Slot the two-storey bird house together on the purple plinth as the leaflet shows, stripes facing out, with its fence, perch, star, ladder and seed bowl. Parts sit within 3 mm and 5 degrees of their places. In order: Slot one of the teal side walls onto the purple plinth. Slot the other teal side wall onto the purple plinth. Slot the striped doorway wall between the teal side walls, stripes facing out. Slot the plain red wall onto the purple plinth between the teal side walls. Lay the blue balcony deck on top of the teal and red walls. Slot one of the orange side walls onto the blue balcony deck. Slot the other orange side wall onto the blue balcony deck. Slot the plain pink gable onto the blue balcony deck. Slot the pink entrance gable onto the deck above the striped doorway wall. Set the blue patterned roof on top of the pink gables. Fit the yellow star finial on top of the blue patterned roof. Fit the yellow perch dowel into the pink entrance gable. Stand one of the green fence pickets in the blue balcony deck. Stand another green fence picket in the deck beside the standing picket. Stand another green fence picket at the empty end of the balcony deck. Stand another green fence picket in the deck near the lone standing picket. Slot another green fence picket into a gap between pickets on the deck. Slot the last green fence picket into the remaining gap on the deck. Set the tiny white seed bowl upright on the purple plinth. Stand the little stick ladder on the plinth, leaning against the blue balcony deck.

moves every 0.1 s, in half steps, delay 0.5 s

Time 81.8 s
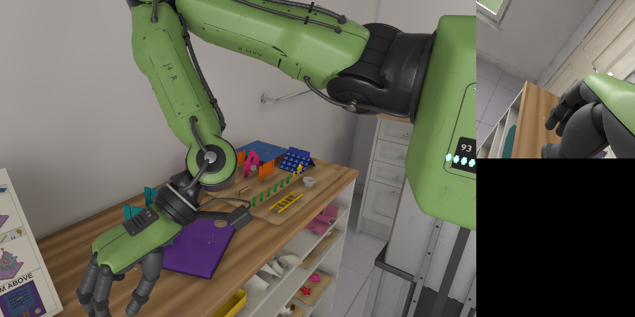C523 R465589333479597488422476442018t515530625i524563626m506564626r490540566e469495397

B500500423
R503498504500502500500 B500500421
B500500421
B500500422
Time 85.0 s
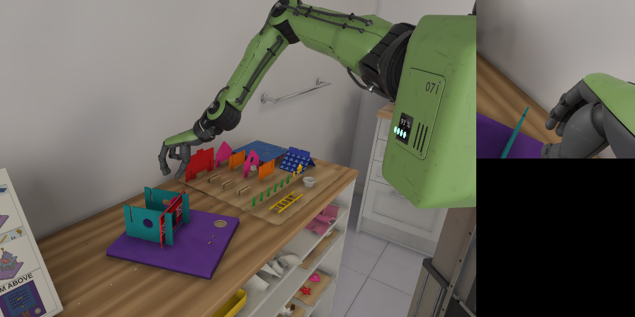C523 R457604467480598494408483535018t515530625i524563626m506564626r490540566e532504480

R522498602494514497500
R527494599494514497500
R533492596494514499500
R539490596494514499500
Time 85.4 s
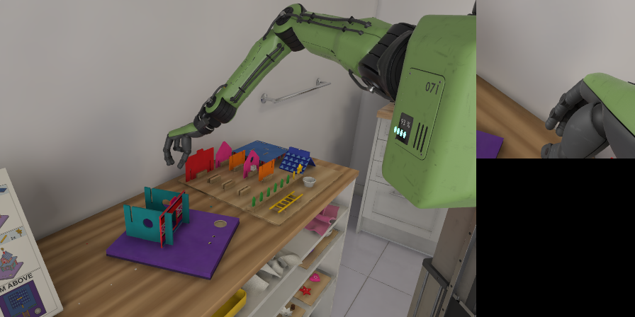C523 R456606490481598489411488545018t515530625i524563626m506564626r490540566e536508483

R544486589494514497500
R537486568496510497500
R526492543498506498500
R511496519498504500500
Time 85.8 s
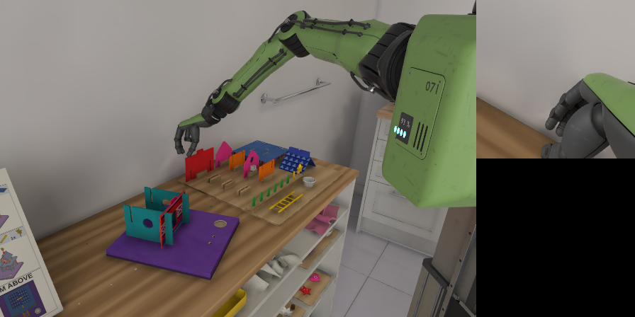C523 R461606512481597485416492554018t515530625i524563626m506564626r490540566e540512484

R503498506
hold
hold
R500500498
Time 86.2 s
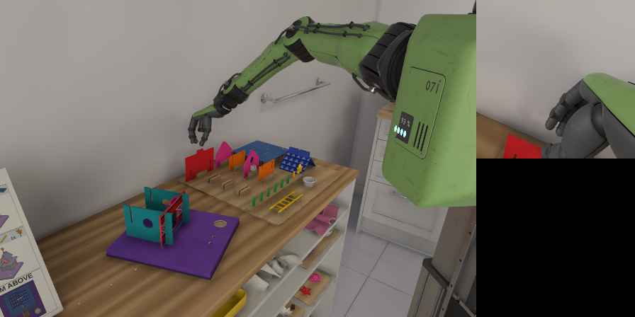C523 R469603528481597482421496561018t515530625i524563626m506564626r490540566e544516486

R500508498e500506500
R500520498e500518500
R500526500e500526500
R498518502e500518500
hold
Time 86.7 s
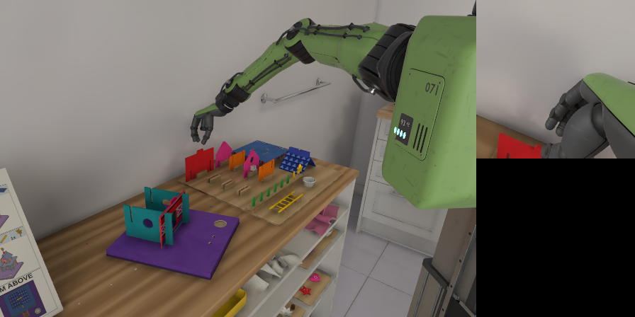C523 R470603530481596481422497562018t515530625i524563626m506564626r490540566e545517486

R500498498
hold
R502500498
hold
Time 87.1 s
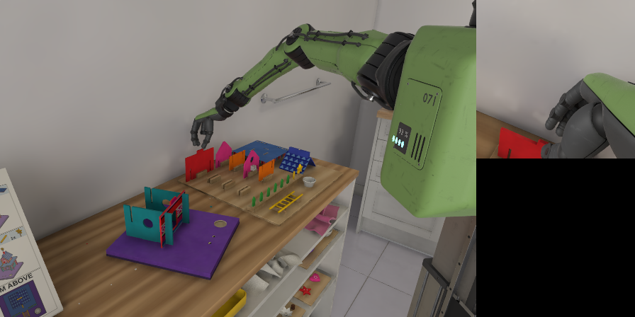C523 R470607530481596482422497562018t515530625i524563626m506564626r490540566e545520486

R500504500
R500518500e500516500
R500534498e500534500
R500542500e500542500
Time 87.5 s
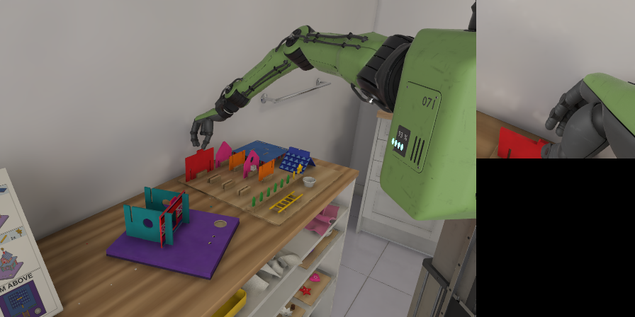C523 R470607530481596482422497562018t515530625i524563626m506564626r490540566e544521486

R498538502e500538500
R498526500e500526500
hold
hold
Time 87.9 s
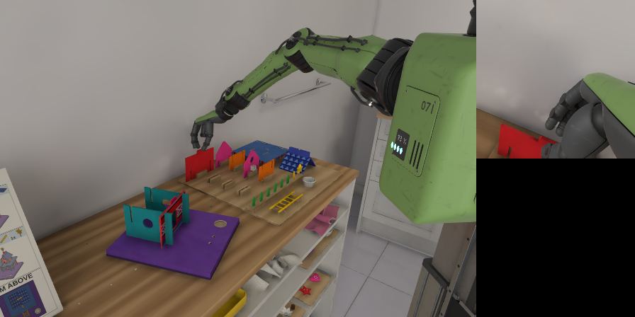C523 R470610530481596482422497562018t515530625i524563626m506564626r490540566e545522486

hold
R502500500
hold
Rt500507500i500494500m500494500
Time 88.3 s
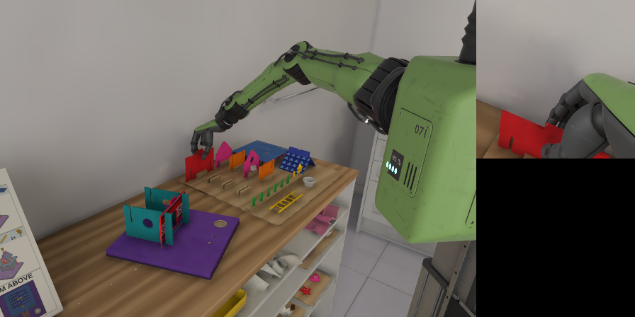C523 R469617530481596482422497562018t515530625i524563626m506564626r490540566e544530486

hold
Rt500506499i500493499m500494499
Rt500506499i500493499m500494499
Ri500494500m500495500
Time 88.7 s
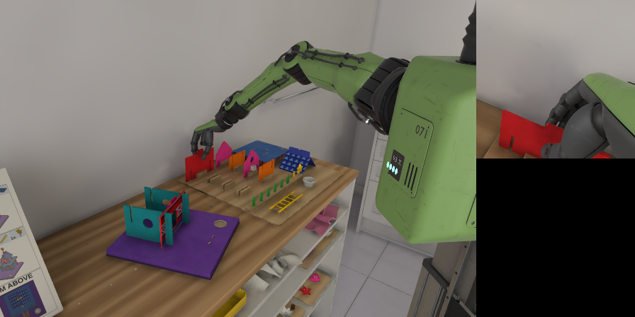C523 R470617530481596482422497562018t515530625i524563626m506564626r490540566e544530486

Rt500502500i500497500m500495500
Ri499499499m500500499
Rt500507497i499497498m500499498r500500499
Rt501511496i499496498m500497498r500500497
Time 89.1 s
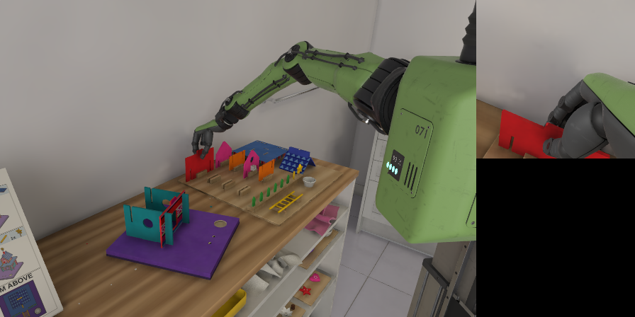C523 R470617530481596482422497562005t515537624i524556625m506557625r490540566e545531486

Rt501511496i499494498m500495498
Rr500500497
Rr500500497
hold
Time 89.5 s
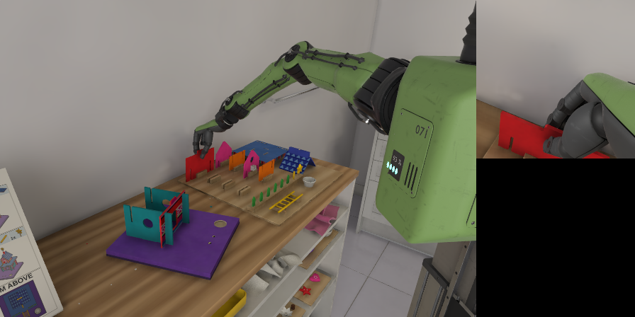C523 R470617530481596482422497562002t515537625i524554626m506554625r490540566e544531486

Rr500500497
hold
R500496500r500501497
R500486500e500486500
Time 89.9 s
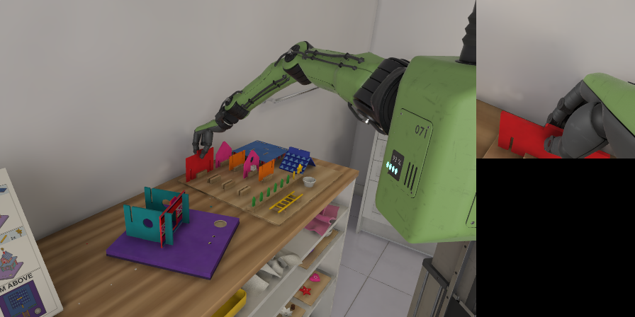C523 R470617530481596482422497562000t515539624i524553625m506554625r490540562e544531486

R500468498e500470500
R502454498r500501499e500456500
R502444498e500454500
R502444498e500454500
R501448496r500501499e500454500
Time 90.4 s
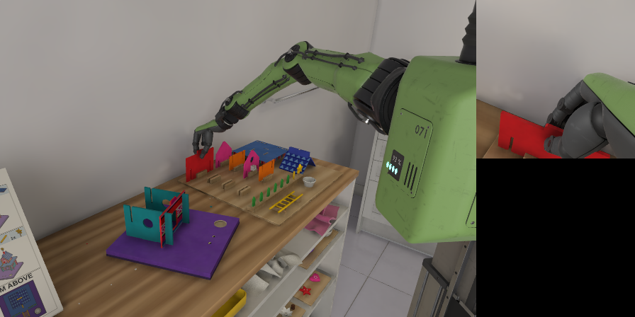C523 R470617530481596481422497562000t515539624i524553625m506554625r490541558e545531486

R501454496e500456500
R502462498e500456500
R504478497e500472500
R502494498
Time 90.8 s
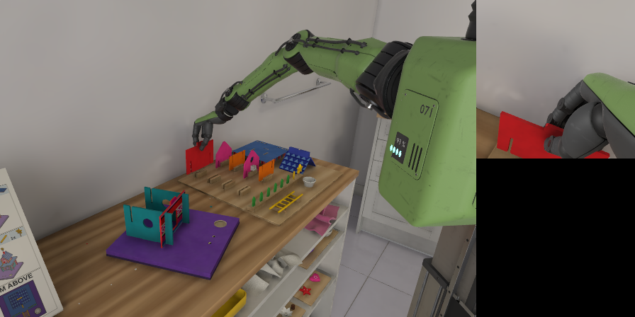C523 R470608530481596481422497562000t515539624i524553625m506554625r490542557e544522486

hold
hold
hold
R483494480496500503500
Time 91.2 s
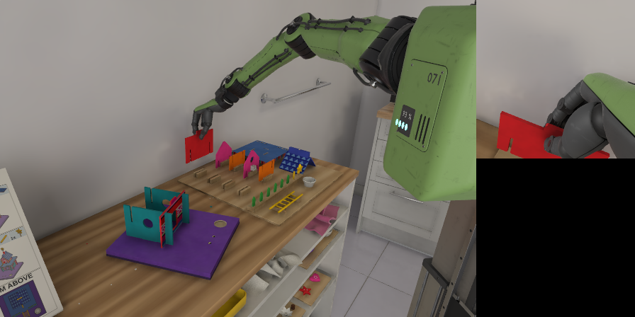C523 R469598530481596481422497562000t515539624i524553625m506554625r490543556e544512486

R464488456493498507500
R447480436489498510500
R439476423487498510500
R438472415487496508500
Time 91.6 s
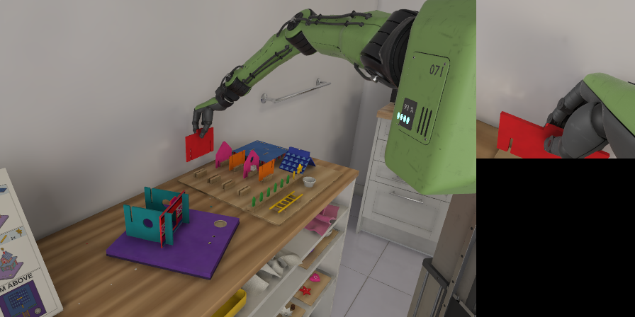C523 R470598530481596482422497562000t515539624i524553625m506554625r490543556e545511486

R442472411489494508500
R445470408491492507500
R449470408495492505500
R453474405496490503500
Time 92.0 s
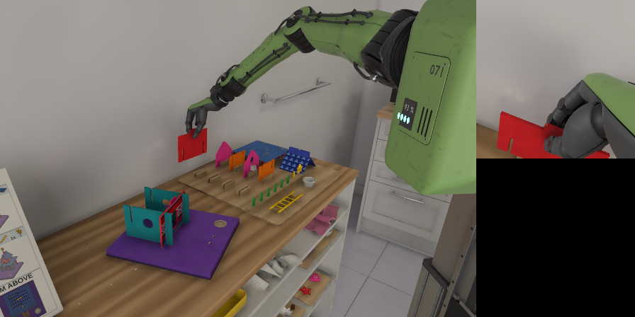C523 R463595522477595477422496562000t515539624i524553625m506554625r490543556e543509486

R458476401498488502500
R464480398502486500500
R472484395506486499500
R479494392510484497500
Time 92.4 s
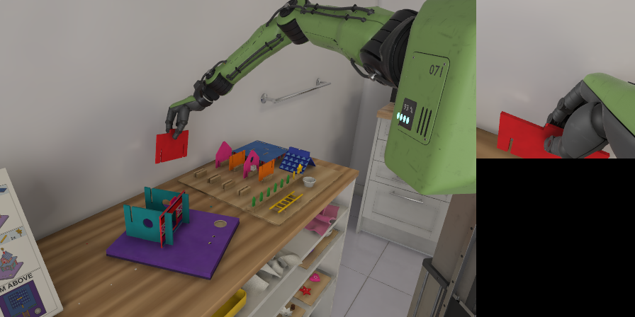C523 R450589502474591468419497559000t515539624i524553625m506554625r490543556e538503483

R487500389512482496500
R497508389513480494500
R504514395515480494500
R507514418513484494500t502510497m499495497
